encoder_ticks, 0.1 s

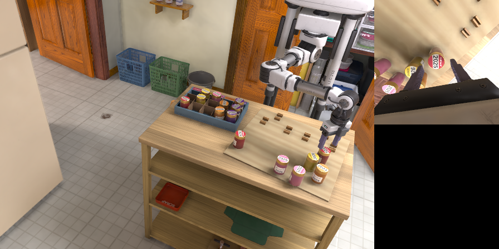R joints 25 88 -84 97 89 -96 26, 727 206 956, 0 0 -100, -72 69 0, 66. Torso joints 669. Base. Camera 1907 52 1783, -73 -31 -60, -43 90 6
2337,3049,1094,3154,3056,953,2339,66,669,0,0,2048

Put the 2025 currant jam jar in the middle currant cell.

2341,3066,1052,3156,3069,997,2339,66,667,0,0,2048
